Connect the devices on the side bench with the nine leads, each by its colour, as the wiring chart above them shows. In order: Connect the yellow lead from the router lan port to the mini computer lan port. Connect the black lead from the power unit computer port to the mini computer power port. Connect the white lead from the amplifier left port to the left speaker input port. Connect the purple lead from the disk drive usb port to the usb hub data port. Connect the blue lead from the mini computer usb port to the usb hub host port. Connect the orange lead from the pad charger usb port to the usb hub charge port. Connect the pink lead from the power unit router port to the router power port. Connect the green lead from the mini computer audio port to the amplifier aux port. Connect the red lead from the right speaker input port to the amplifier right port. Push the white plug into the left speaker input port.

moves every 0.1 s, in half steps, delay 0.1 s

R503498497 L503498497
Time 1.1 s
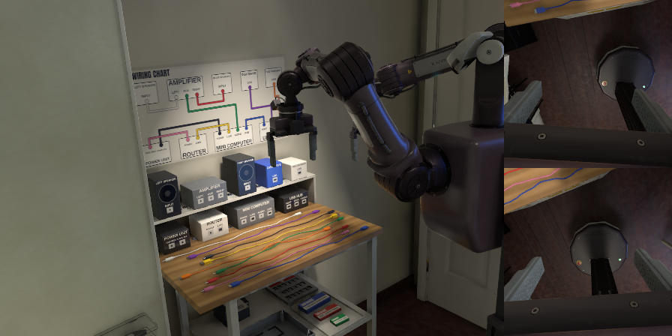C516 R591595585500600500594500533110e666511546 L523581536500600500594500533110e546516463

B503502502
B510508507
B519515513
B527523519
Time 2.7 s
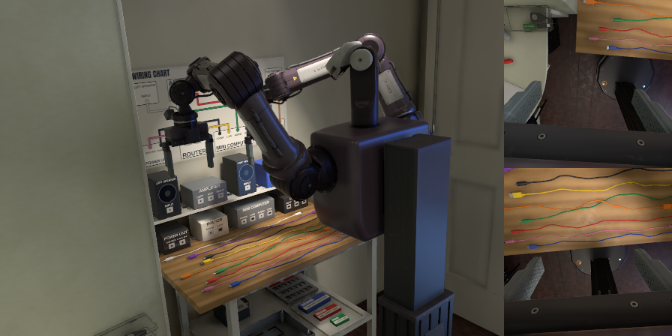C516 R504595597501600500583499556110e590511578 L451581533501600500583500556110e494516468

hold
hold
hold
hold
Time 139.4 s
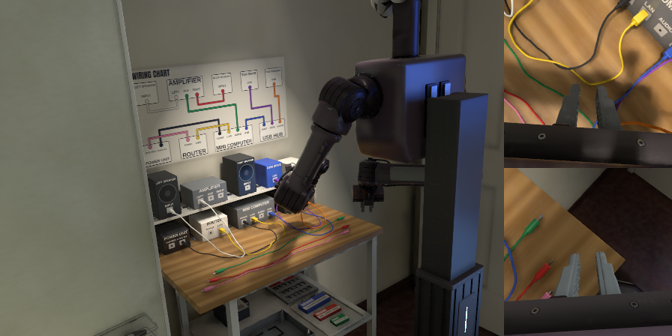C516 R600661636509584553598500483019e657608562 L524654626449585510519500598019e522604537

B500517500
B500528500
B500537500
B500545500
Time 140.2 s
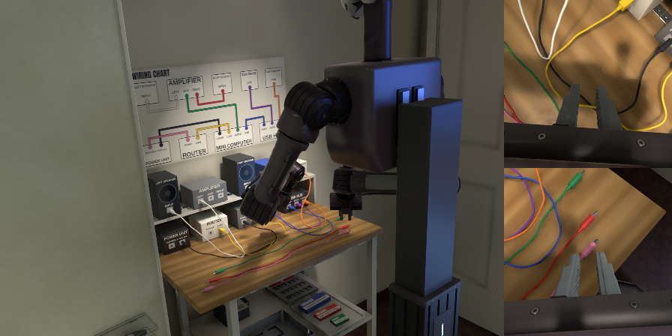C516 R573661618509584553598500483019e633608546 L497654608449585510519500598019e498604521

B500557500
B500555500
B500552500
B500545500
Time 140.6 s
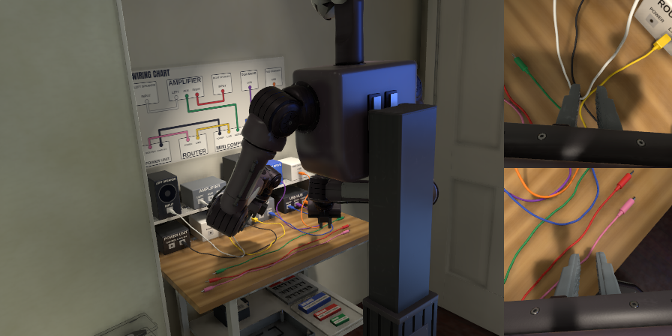C516 R552661603509584553598500482019e611608531 L476654594449585510519500598019e477604507

B500538500
B500529500
B500520500
B500510500
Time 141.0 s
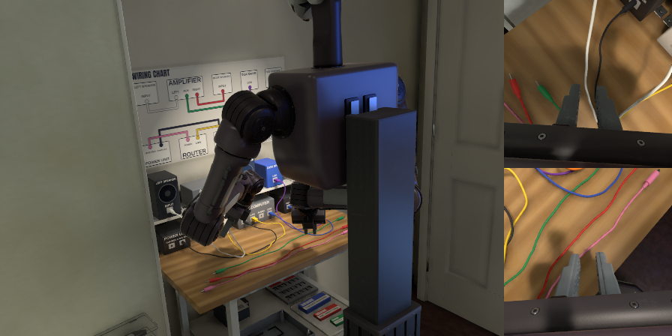C516 R540661595510584553598500482019e597608521 L464654585449585510519500598019e463604497

hold
hold
hold
hold
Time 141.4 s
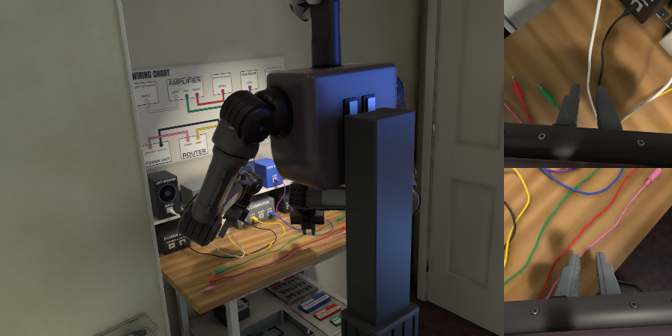C516 R539661594509584553598500482019e595608520 L463654585449585510519500598019e461604496

hold
hold
hold
hold
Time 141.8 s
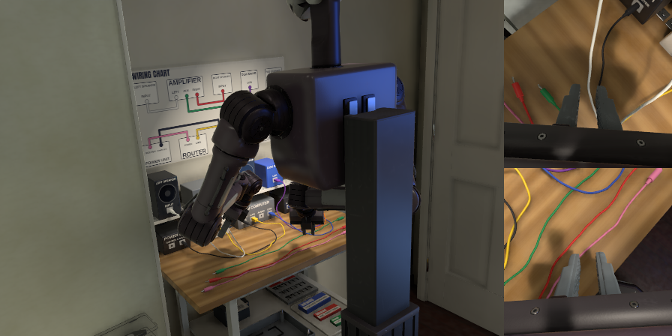C516 R538661594509584553598500482019e595608520 L462654584449585510519500598019e461604495

hold
hold
R496500502499500504500
R490502508499502509500e509506518
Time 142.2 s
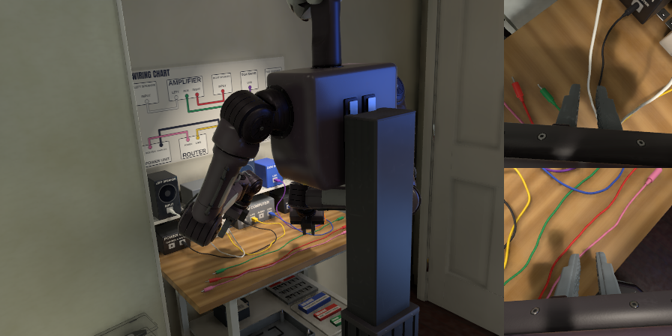C516 R538661594509584553598501482019e595608520 L462654584449585510519500598019e461604495

R485504512500504514500e517510533
R482506517498504518500e522512539
R481510518496506521500e527512549
R482510519493508522500e532512560
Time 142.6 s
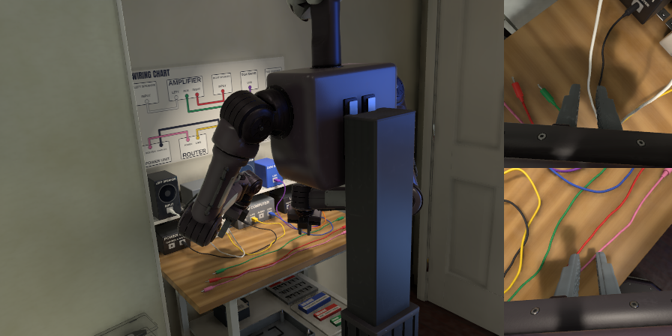C516 R534663597501586552597511479019e598609526 L462654584449585510519500598019e461604495

R487512520489510519500e535508567
R497512519487514516500e538504576
R510512521486516510500e542498581
R523512523484520506500e543492584
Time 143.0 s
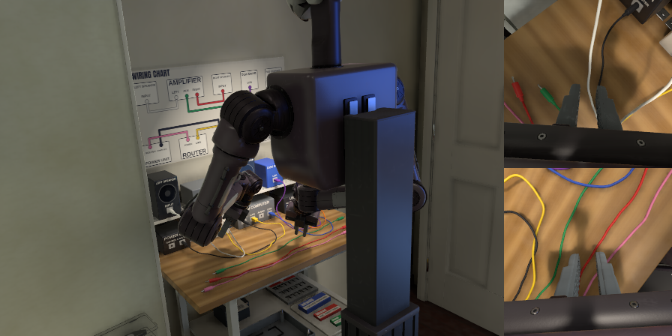C516 R532666602494589545593522469019e606611540 L462654584449585510519500598019e461604495

R539510524484526499500e541486583
R555506525487530491500e540480580
R568502528490534486500e538474573
R575496531494536484500e533472566
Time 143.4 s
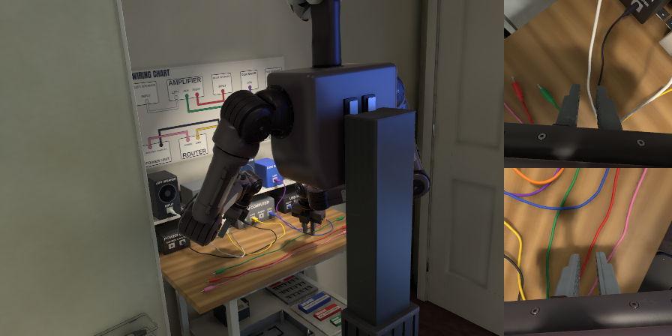C516 R542668608506594535584514448019e616608560 L462654585449585510519500598019e461604495

R579488533498536482500e529470558
R576482530502536479500e525470553
R570480528505532482500e522470546
R563478525507528483500e517474536
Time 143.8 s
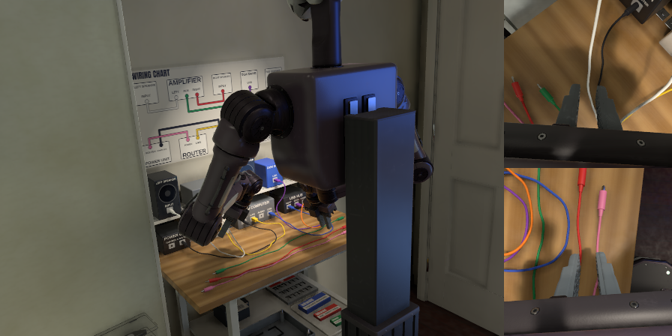C516 R557666615526592530570503429019e623601574 L462654585449585510519500598019e461604495

R551480517506522484500
R535484512505516489500
R518492505503508495500
R504496501
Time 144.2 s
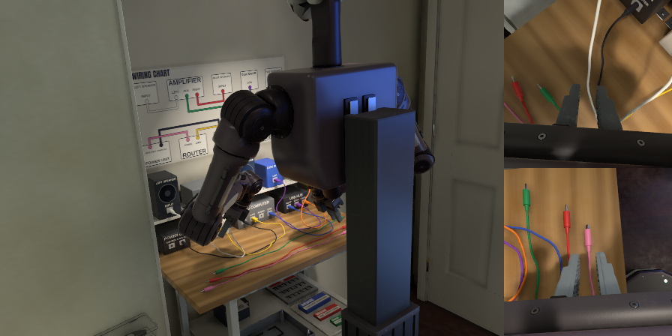C516 R569662620542586528557500418019e626595581 L463654585449585510519500598019e461604495

hold
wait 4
R498498496
hold
hold
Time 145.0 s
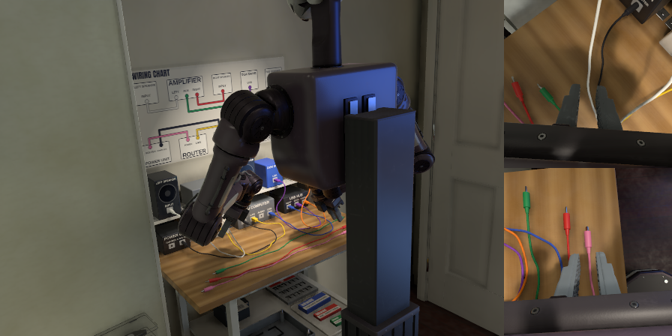C516 R569662620542586529557500417019e626595581 L462654585449585510519500598019e461604495

R501508496 L501508467500486500500
R502516497 L505518436500470500500
R504516498 L505522424501466498500
R506514499 L505522424501466498500
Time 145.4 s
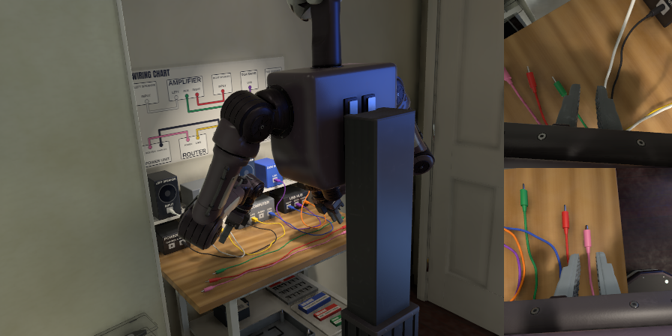C516 R569664620542586528557500418019e626596580 L463657576448585502504500600019e461605492

R506512502 L504522426500466500500
R507510504 L506522427500466500500
R508510503 L505524428501466498500
R508510503 L499524430500466500500
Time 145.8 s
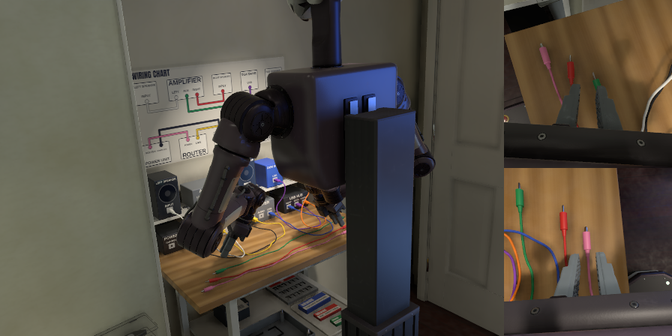C516 R571667621542586528556500417019e626597578 L465662560450586489478500598019e462606482

R508508503 L489526437498466499500
R508508503 L476528446501466498500
R508508503 L466530453501466498500
R506508502 L461528462500470500500
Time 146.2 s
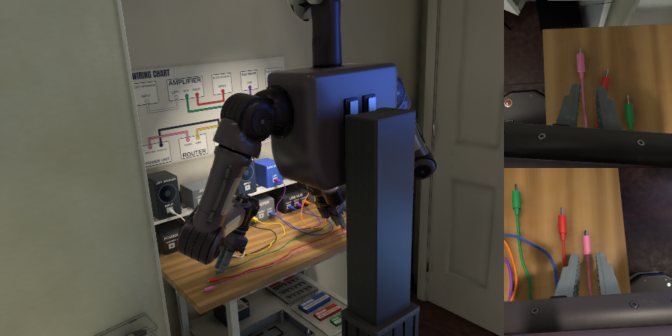C516 R573670622542586528556500417019e626598575 L461668547455586477453500588019e464605474

L474516478500482500500
hold
hold
hold
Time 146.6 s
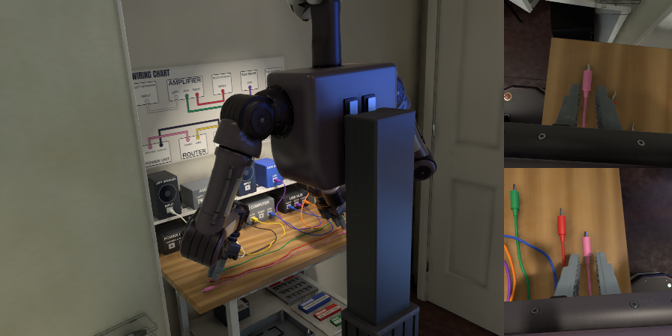C516 R573671622542586528557500417019e626599574 L456671543459586471443500582019e465606471

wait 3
L499498497
hold
hold
R513510509503502495500 L486510488497500505500
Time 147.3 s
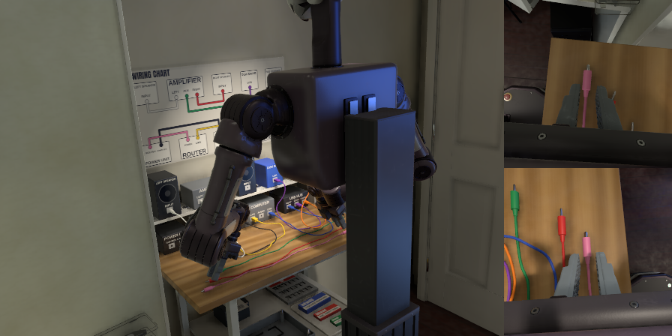C516 R573671622542586528557500418019e626599574 L456671543458586472444500583019e465606471

R524520518507504490500 L477522480493500510500
R519524515506504492500 L481526482494500508500
R512524508503502495500 L489524491497498505500
R506520502 L496518495
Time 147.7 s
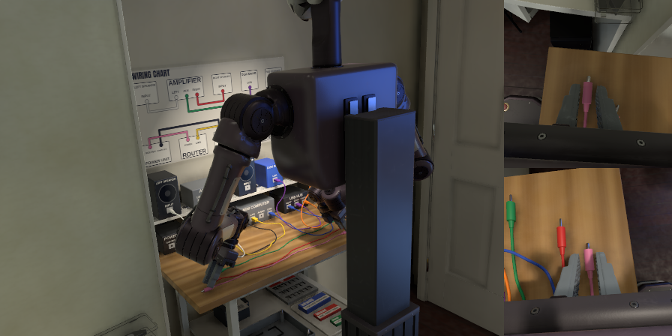C516 R577675625547583530554500416019e624599576 L453676540454583468443500582019e463605472

R501512498 L502514497
R501506496 L502508497
hold
hold
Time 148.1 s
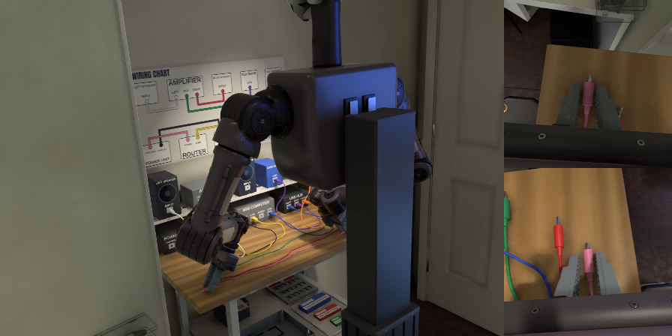C516 R577678625548582531554500416019e623601574 L452679539453582468443500582019e463605473

R501498498500500500481 L501500498500500500481
hold
hold
hold
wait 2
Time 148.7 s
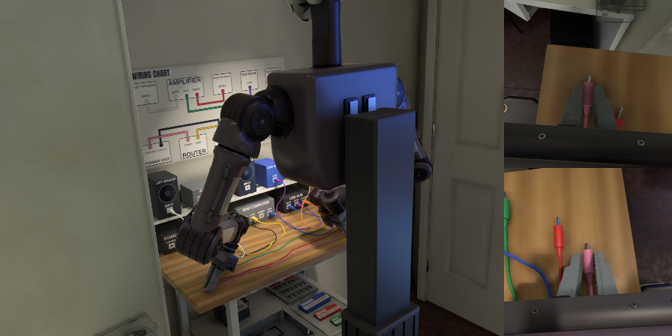C516 R577678625548583531554500416011e623601574 L452679539454582468443500582011e463605473

hold
hold
R486474493 L511476505500502500500
R470452484500496500500 L519454515500504500500
R450452485500486500500 L508456524500514500500
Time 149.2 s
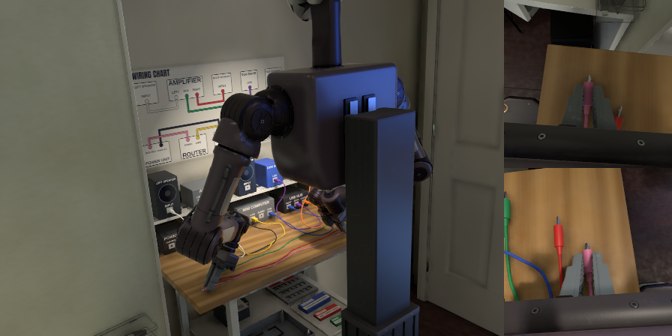C516 R576676625547582531555500416010e623600576 L453677540453582468443500582010e463605473

R431462488500476500500 L494468530500524500500
R420470490500470500500 L482480531500530500500
R416478489500466500500 L478488529500532500500
R415484487499466502500 L478490529500532500500
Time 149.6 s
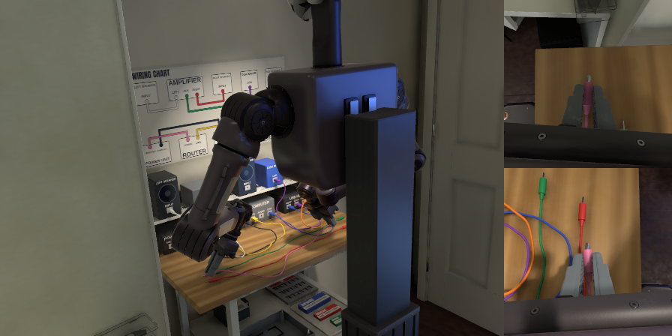C516 R562667622542582539568500427010e620596586 L453669547449582476458500591010e460603474

R415488484499466502500 L480490530501532498500
R416492482500466500500 L480488530503532499500
R414496481502464501500 L480488530502532501500
R414498481499464502500 L480490530500532500500
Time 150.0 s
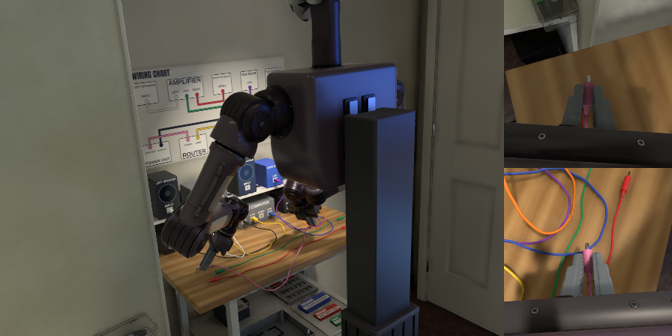C516 R543664619530582548585499447010e611597591 L448667554445583490482500598010e454600475

R415498479499466502500 L480490530500532500500
R416498478499466502500 L480490530500532500500
R415498477500464500500 L480492530500532500500
R416498478500466500500 L480494530500532500500
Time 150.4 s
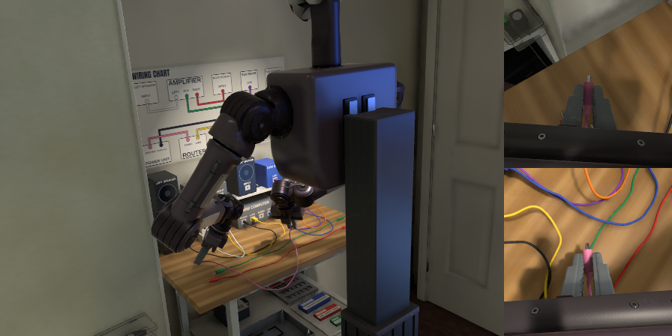C516 R523664615516583554596500472010e601599592 L443665561444583504507500600010e450597475

R416498478499466502500 L480496530500532500500e472478510
R416498478499464502500 L478498529500532500500
R416500478501464503500 L478500529501532498500
R418500482501466503500 L481502528501532498500
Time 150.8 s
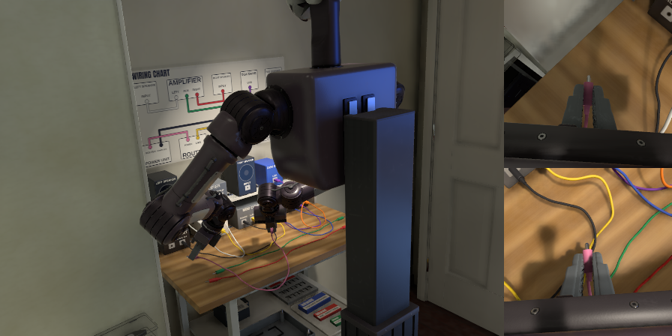C516 R504664610501583556600500499010e590601591 L438665568446583517531501595010e443592477

R422498487500466500500 L481502528502532501500
R429500498500464500500 L481502528502532501500
R436502510499464502500 L478502529500532500500
R444504525499466502500 L480502530500532500500
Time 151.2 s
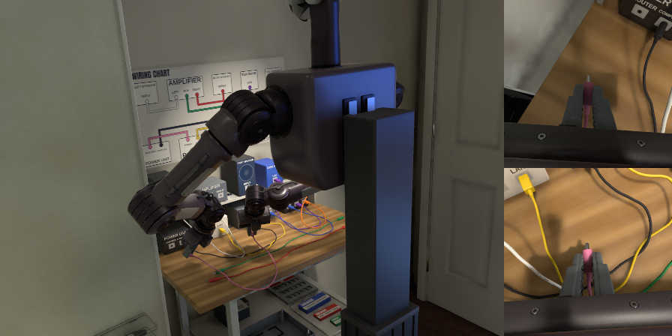C516 R488664607488582555597500522010e582602588 L433666573451582529551500586010e438586478

R451506537499466502500 L483502529500532500500e482478512
R449508548499468502500 L483502529500532500500
R448512552500474500500e462490506 L480502530500532500500
R446514548502484501500 L476508539500528500500
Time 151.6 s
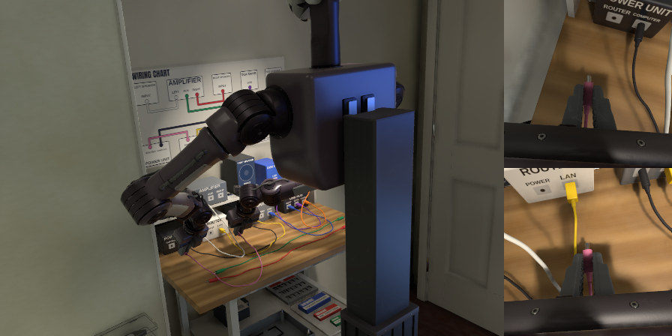C516 R473666615472583549587500550010e577603586 L428667581461583541573500568010e434581480

R447516539499492502500 L470514552500520500500
R450514524499498502500 L473516554500510500500
R453510512 L478516550
R457506503 L486512546
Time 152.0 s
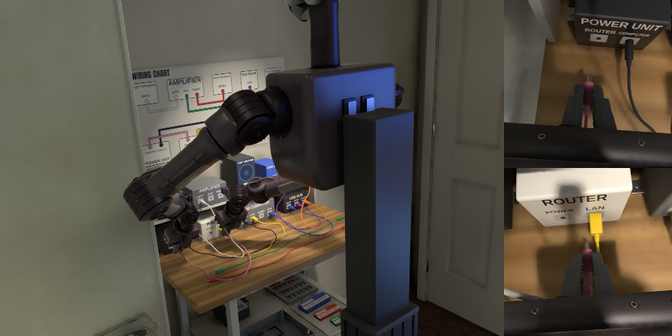C516 R460670623468583546582500557010e565600586 L421670592469583546583500556010e434582487

R462504496 L492508538
R478500497 L498502521
R496498499 L502500504
hold
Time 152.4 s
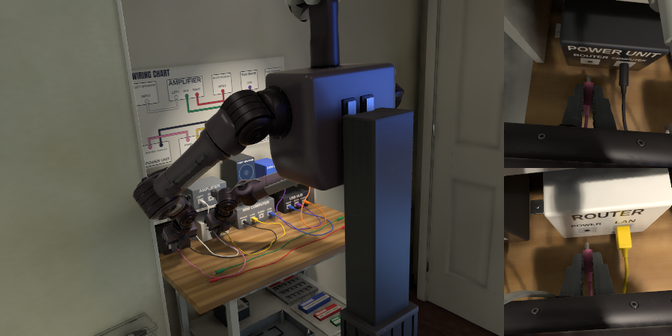C516 R452672623468583546583500556010e554596583 L418673600469583547583500556010e437584495

hold
L503498499
hold
R504498501
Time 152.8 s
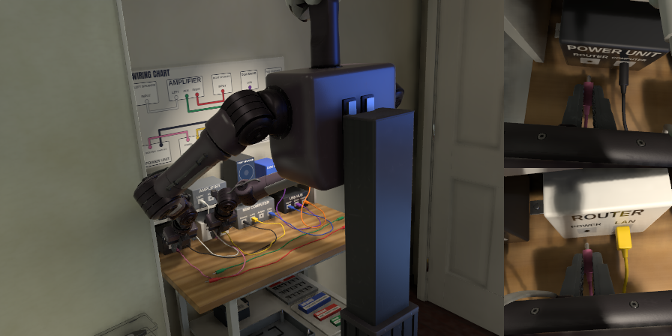C516 R452672623468583546583500556010e554596583 L418673600468583547583500556010e437585495

hold
R507498500
R506496499
hold
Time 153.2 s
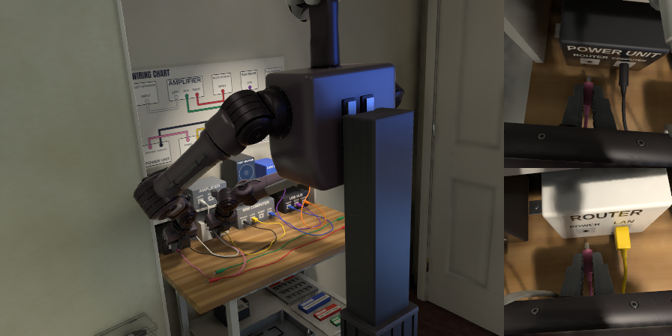C516 R452672624468583546583500556010e554596583 L418673600468583547583500556010e437585495

hold
hold
R498496506 L497496505
R495496511501500498500 L492496512
R493496510 L494496513
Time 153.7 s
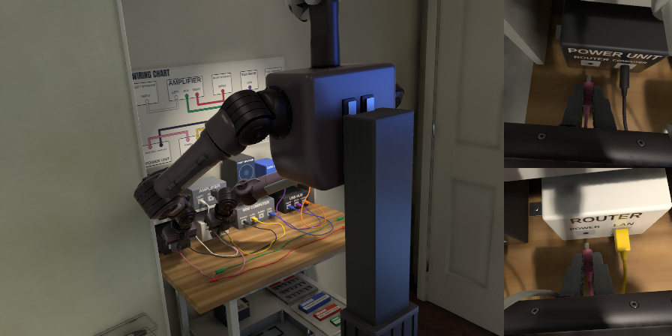C516 R451672625468583547583500556010e554596583 L417673601468583547583500556010e437585496

R495496511 L495498511
R495496511 L495496511502500501500e503496521
R496498509 L494496513
R495496511 L493496514
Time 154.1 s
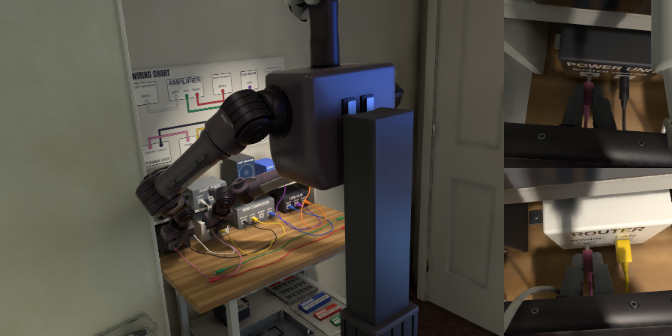C516 R450672627469583547583499556010e550594582 L415672604468582547583500556010e437584499

R494494513 L490494515
R494494513 L488494518
L484492520502498501500
R492494516 L485492519
